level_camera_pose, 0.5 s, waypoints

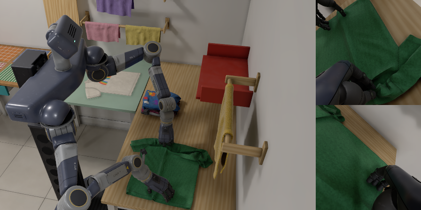R 6 1167 765, 0 100 0, 99 0 -16, 74, tips 15 2 124, 21 90 125, 4 92 125, -12 85 122, -28 87 109. L 24 1149 1065, 2 93 37, 7 -37 92, 0, tips 16 -42 125, 22 -54 127, 5 -49 127, -13 -47 122, -27 -49 109. Base. Camera 1982, 0 64 77, 100 0 0
R501792441500600500599500484074t500500500i500500500m500500500r500500500l500500500 L506787516502593537507463592000t500500500i500500500m500500500r500500500l500500500 B500500500

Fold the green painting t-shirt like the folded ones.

R501792441499600500599500484073t499501500m500499500l500501500 L506785517502594535507465593000t503464481i497522490m500511493r500499500l500499500
